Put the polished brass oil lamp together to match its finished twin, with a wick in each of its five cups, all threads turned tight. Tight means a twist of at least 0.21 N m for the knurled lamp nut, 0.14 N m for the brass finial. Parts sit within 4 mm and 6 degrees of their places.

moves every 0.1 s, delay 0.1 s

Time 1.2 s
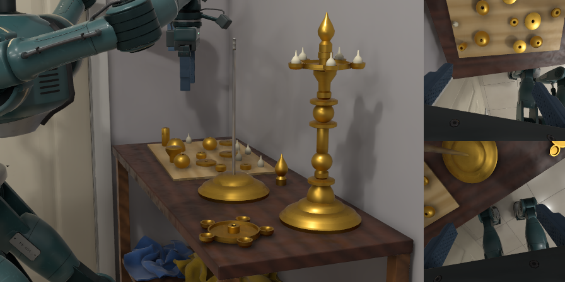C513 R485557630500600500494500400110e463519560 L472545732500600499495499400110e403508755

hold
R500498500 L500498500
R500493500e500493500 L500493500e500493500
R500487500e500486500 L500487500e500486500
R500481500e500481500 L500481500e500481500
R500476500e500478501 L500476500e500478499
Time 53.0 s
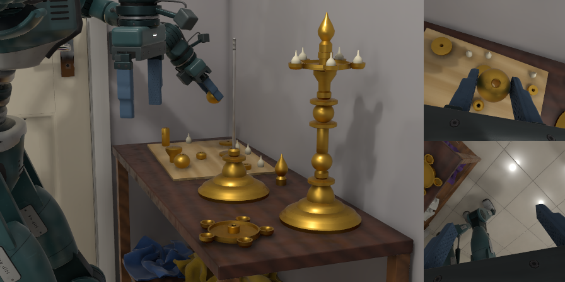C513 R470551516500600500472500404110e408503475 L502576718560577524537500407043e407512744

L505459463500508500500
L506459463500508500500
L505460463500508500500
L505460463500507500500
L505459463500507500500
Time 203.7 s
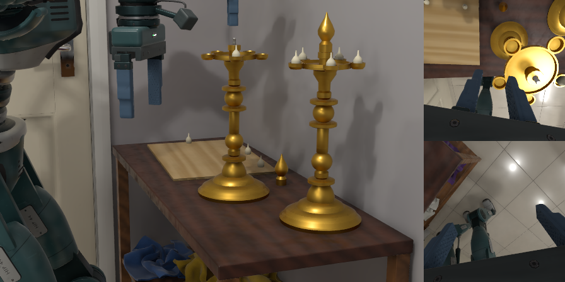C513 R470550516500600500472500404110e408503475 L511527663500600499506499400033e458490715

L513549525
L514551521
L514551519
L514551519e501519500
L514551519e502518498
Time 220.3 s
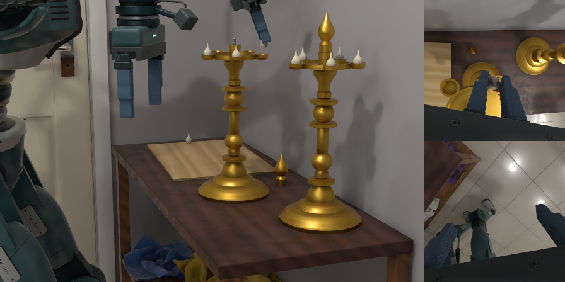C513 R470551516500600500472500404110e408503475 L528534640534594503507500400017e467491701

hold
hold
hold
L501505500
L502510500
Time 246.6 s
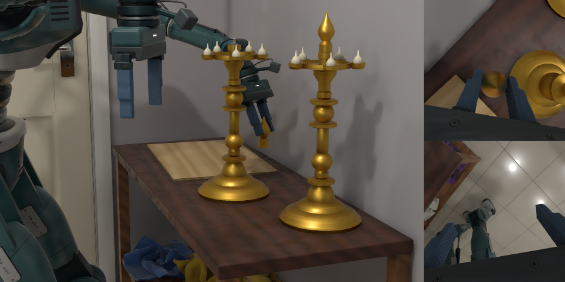C513 R471550516500600500472500404110e408503475 L530590670533591473436501423033e451521720

L468459525500493501500
L469458523500493500500
L470455520500493500500
L471453516500492501500
L473450510500492501500
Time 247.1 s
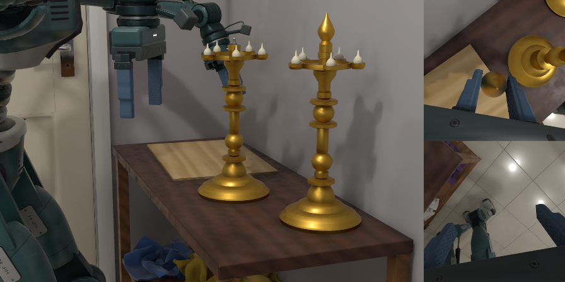C513 R470551516500600500472500404110e408503475 L513568682536591478446501416033e433511736

L474449504500492500500
L477448498500493500500e486483507
L479448494500493501500e493483502
L481447491500493501500e499483500
L483447487500492500500
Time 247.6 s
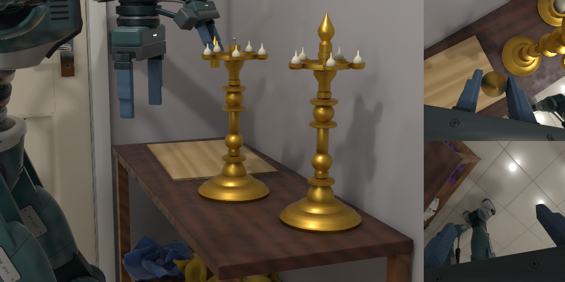C513 R470551516500600500472500404110e408503475 L501541682538591483459501409033e423502740

L487449481500491500500
L493454473500491500500
L504465462500490500500
L514478454499490500500e547479469
L523493451499491500500e547482464
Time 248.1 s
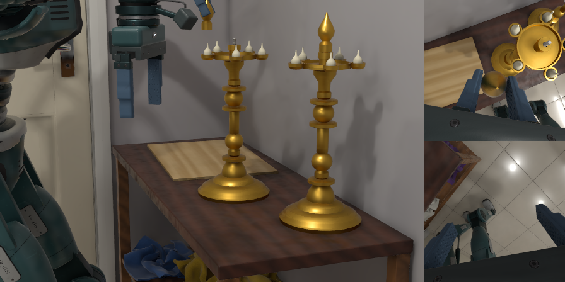C513 R470550516500600500472500404110e408503475 L498519667541591490475501403033e434493735

L527503453500492500500
L526507457500493500500
L523507463499495500500
L517505473499497499500
L510503484500498499500
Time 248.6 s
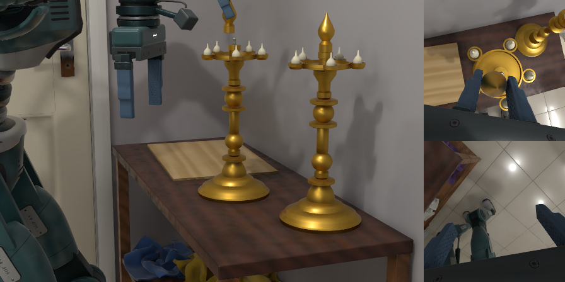C513 R471551516500600500472500404110e408503475 L511521645541591495488500401033e456487716

L504501493
hold
hold
hold
L500501500
L500503500
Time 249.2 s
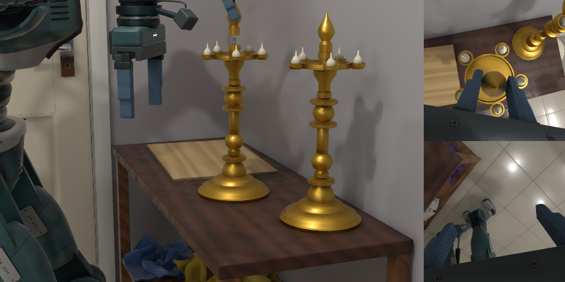C513 R470551516500600500472500404110e408503475 L513521642542591496489501401033e459487712

L501505501
L500505501
L500505500
L500505500
L500506500
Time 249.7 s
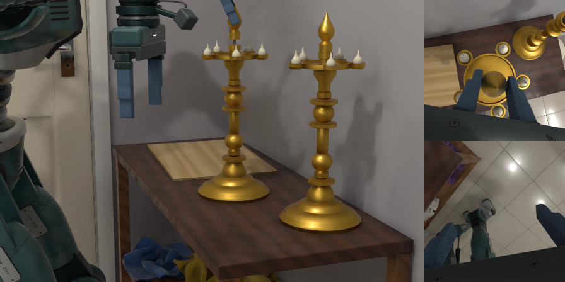C513 R470551516500600500472500404110e408503475 L513524642542591496489501401033e459488712

L500506500
L500504500
L500499501
hold
hold
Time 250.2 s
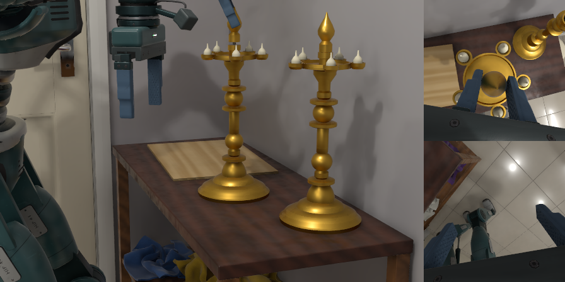C513 R471551516500600500472500404110e408503475 L513525642542591496489501401033e459489712

hold
hold
hold
L501500501500500500513
hold
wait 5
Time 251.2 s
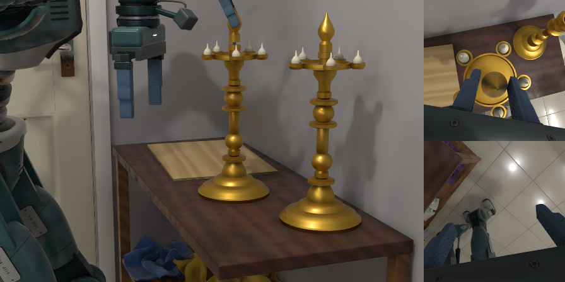C513 R470551516500600500472500404110e408503475 L513525643542591496489501401043e459489712

hold
L499500500500498501500
L499501500500496503500
L500501500500494505500
L500501500500491508500
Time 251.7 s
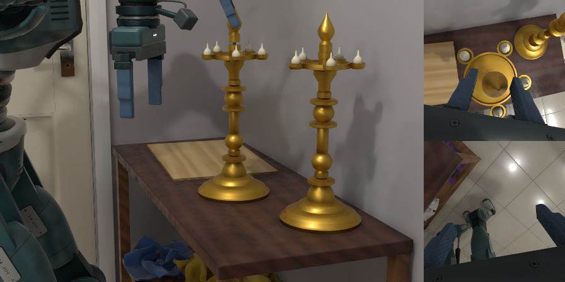C513 R470551516500600500472500404110e408503475 L513525643539592498493500400046e460489712

L499501500499489510500
L498501500499487511500
L498501501499487511500
L499501501499487511500
L499501500499487511500
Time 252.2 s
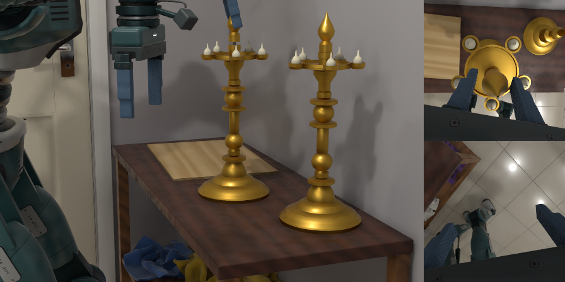C513 R470551516500600500472500404110e408503475 L512526643522598502515499401046e463488706

L499501500498487511500
L499501500497487510500
L499501500497488509500
L499501499498491507500
L499500500499494504500
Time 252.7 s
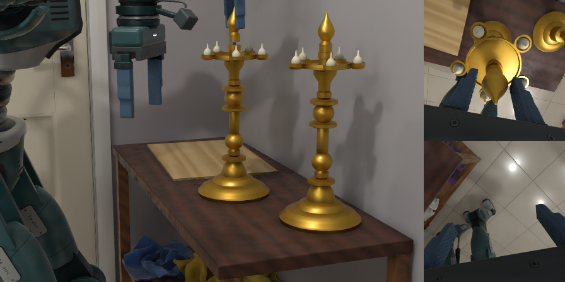C513 R470551516500600500472500404110e408503475 L511526643503600501537500407046e466489702

L499500500499497502500
hold
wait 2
L500500500500500500482
hold
hold
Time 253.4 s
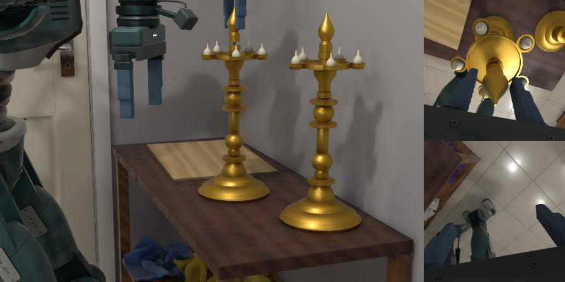C513 R470551516500600500472500404110e408503475 L511526643500600500541500409046e466489701

hold
L500500501
hold
L500500501500512500492
L500500501500532500500e500499500
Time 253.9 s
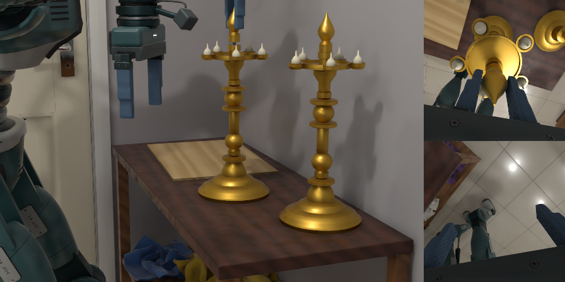C513 R470551516500600500472500404110e408503475 L511526642500600500539500408033e466489701

L500500501500548500500
L500500501500553500500
L500500501500554500500
L500500501500554499500e499498501
L500500502500554499500e497490502
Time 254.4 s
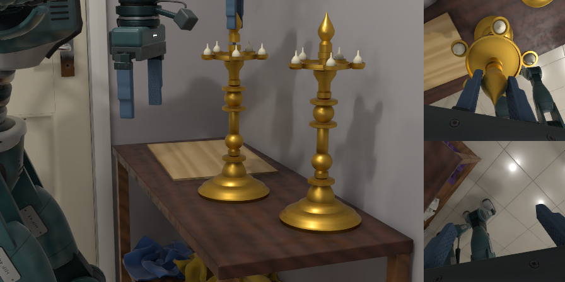C513 R470551516500600500472500404110e408503475 L511526642499600500455499411033e467491700

L500500502501553500500
L500500502501553500500
L500500502501554499500e500502501
L501500502500554499500
L501500502500554499500
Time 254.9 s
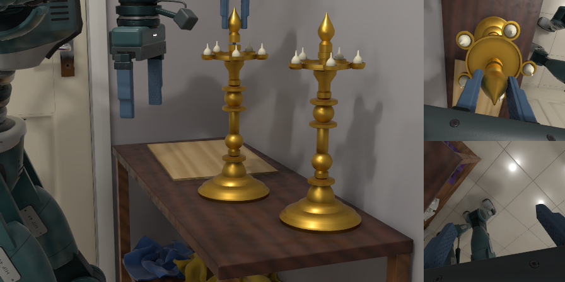C513 R471550516500600500472500404110e408503475 L511526642499600500401499488033e466489701

L501500502501553499500
L501500502501553499500e499499501
L501500502500554499500e498491501
L501500502500554499500
L502500502500554499500e499497501
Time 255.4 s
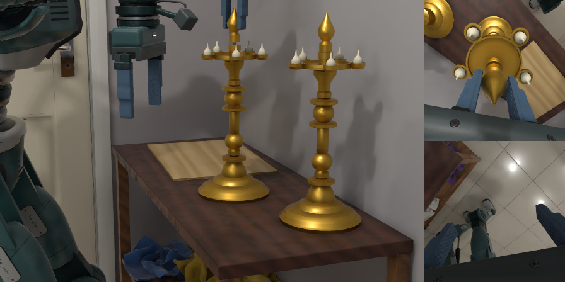C513 R470551516500600500472500404110e408503475 L511526642499600500434499575033e467489700

L502500502500553499500
L502500502499553499500
L502500502499554499500
L502500501499554499500e500502501
L502500501500553499500
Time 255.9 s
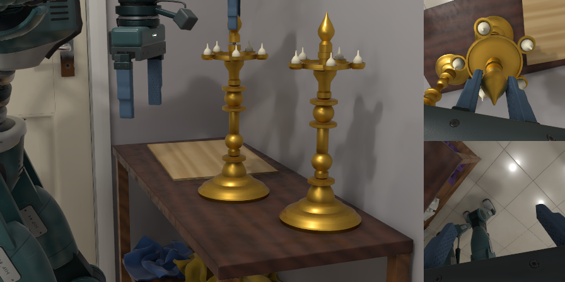C513 R470551516500600500472500404110e408503475 L511526642500600501526500597033e467490701

L502500501500541500510
L502500501500521500509
hold
hold
L499500500500488500500
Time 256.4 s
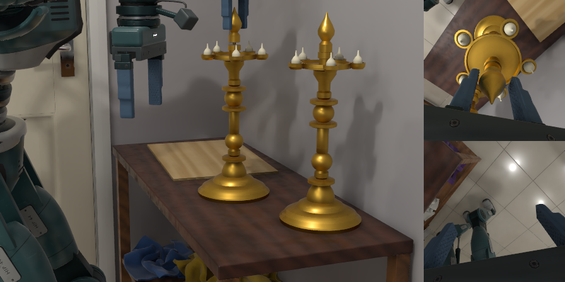C513 R470551516500600500472500404110e408503475 L511526643500600500567500574042e467491701

L500500500500466500500e499497501
L500500500500450500500
L500500500500444500500
L500500500500443500500e499495500
L500500500500443500500
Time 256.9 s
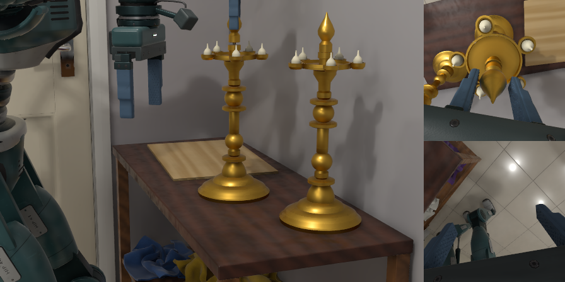C513 R470551516500600500472500404110e408503475 L511527643500600500500500600042e467490701

L500500500500444500500
L500500500499444500500e499496501
L500500500500444500500
L500500500500443500500
L499500499500444501500e498496501
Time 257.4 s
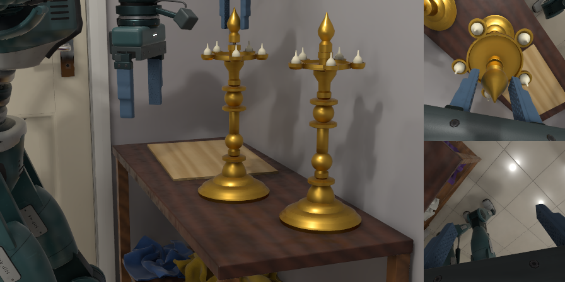C513 R470550516500600500472500404110e408503475 L511526643500600501414500552042e466488701

L500500500500444501500
L500500500500443500500
L500500500500443500500e498495501
L500500500500444500500
L500500500500444500500
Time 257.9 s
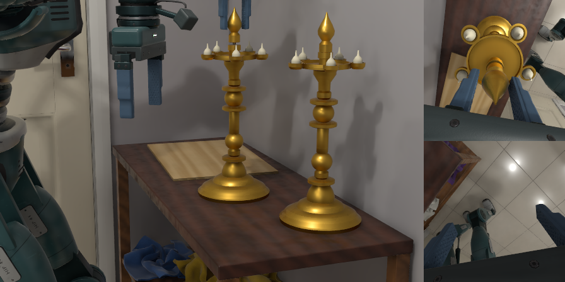C513 R470551516500600500472500404110e408503475 L511527643500600500412500453042e465486701

L500500500500443500500e498494501
L500500500499443500500
L500500500499444500500
L500500500500444501500e498494500
L500500500500444501500
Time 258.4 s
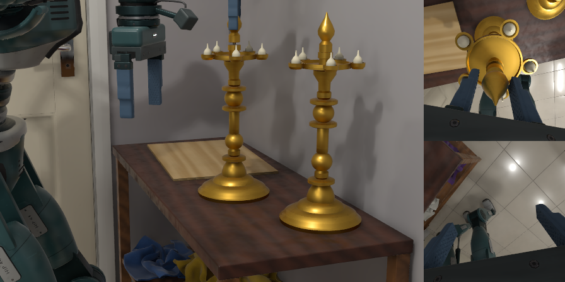C513 R470551516500600500472500404110e408503475 L511527643500600500496500400042e465483701

L500500500500443500500
L500500500500444500500e497493500
L500500500500444500500
L500500500500444500500
L500500500500443500500e498492499
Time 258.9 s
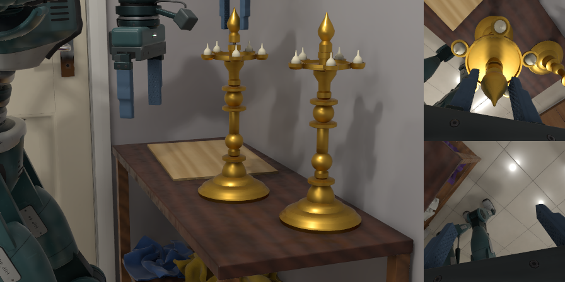C513 R470551516500600500472500404110e408503475 L511527643500600500584500445042e464480701

L500500500500444500500
L500500499500444500500
L500500500500456500500
L500500500499478500500
hold
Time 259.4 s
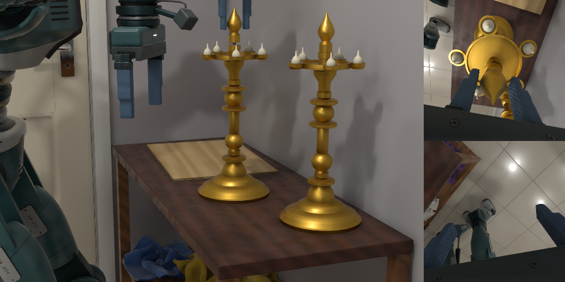C513 R470551516500600500472500404110e408503475 L511526643500600500595499532042e463477700

hold
L500500500500500500486
hold
hold
hold
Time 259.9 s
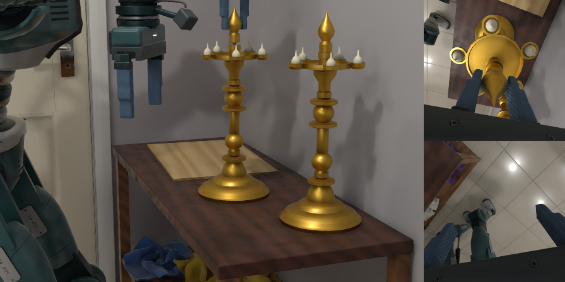C513 R470551516500600500472500404110e408503475 L511527642500600500594500534034e463477701

L501500501500504500500
L501500501500523500492e500499499
L501500501500543500500
L501500501500554500500
L501500501500556499500
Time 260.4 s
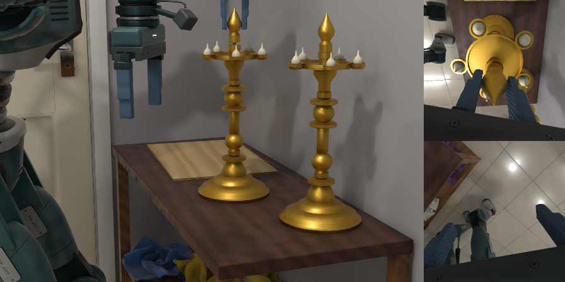C513 R470551516500600500472500404110e408503475 L511527642500600499600500492033e463477701

L500500501500556499500e502505501
L500500501500556499500
L500500501500556499500
L500500501500556499500e501506501
L500500501500556499500
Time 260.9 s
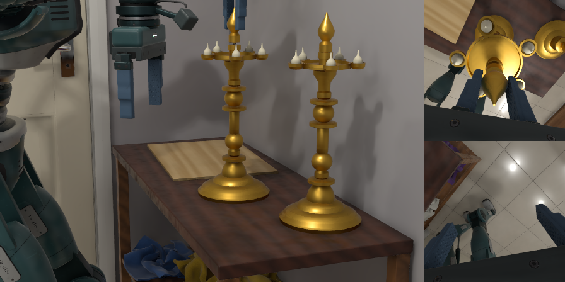C513 R471551516500600500472500404110e408503475 L511527642500600500545500411033e464481701

L500500501500556500500
L500500501500556500500e501505501
L500500501500556500500
L500500501500556500500
L500500501500556500500e501503500
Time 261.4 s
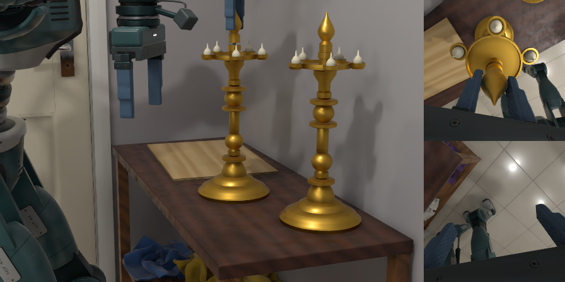C513 R470551516500600500472500404110e408503475 L511527642500600500447500415033e465484701

L500500502500556500500
L500500502500556500500
L501500502500556500500
L501500502500555500500e501501499
L501500502500555499500
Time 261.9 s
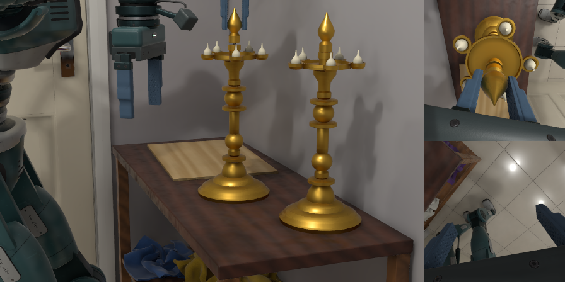C513 R470551516500600500472500404110e408503475 L511527642500600500400500502033e466487701

L501500502500556499500
L501500502500556499500
L501500502500556499500e500503501
L501500502500556499500
L501500502500556499500
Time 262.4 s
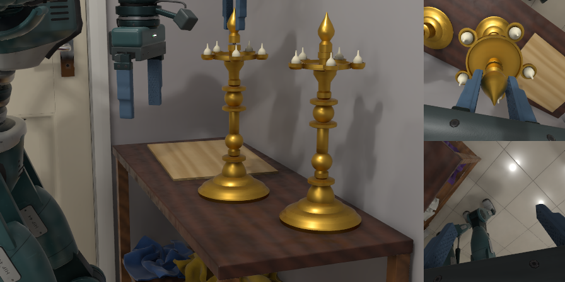C513 R470551516500600500472500404110e408503475 L511527642499600500450499587033e466489701

L502500501500556499500e500503501
L502500501500556499500
L502500501500556499500
L501500501500552499510e500502501
L501500501500533500509
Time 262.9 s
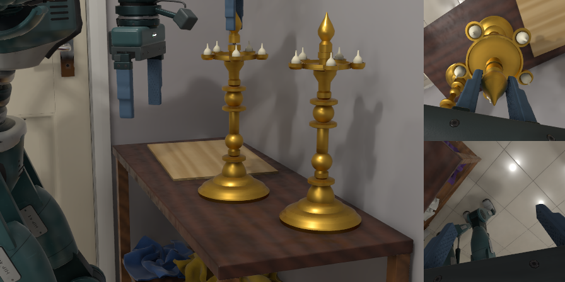C513 R470551516500600500472500404110e408503475 L511527642500600500548500588033e467491701

hold
L500499499500502500500
L500499499500496499500
L500500500500477500500
L500500500499456500500
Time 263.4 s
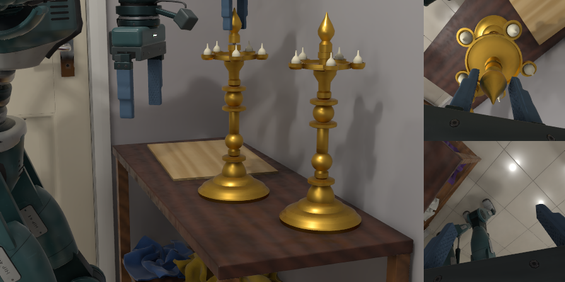C513 R470551516500600500472500404110e408503475 L511527643500600500559499580042e467491701

L500500500499446500500e498495502
L500500500500444500500
L500500500500443501500
L500500500500444501500
L500500500500444500500e499495500
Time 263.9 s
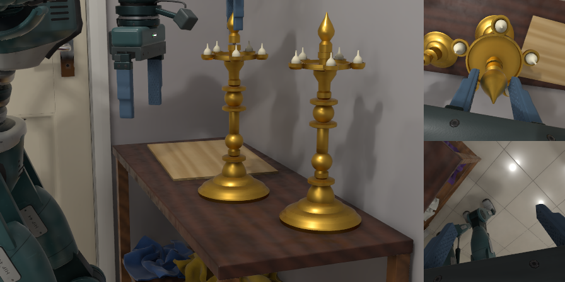C513 R470551516500600500472500404110e408503475 L511527643500600500465500594042e466490701

L500500500500444500500
L500500500500443500500
L500500500500443501500e499495500
L500500500500443501500
L500500500500444500500
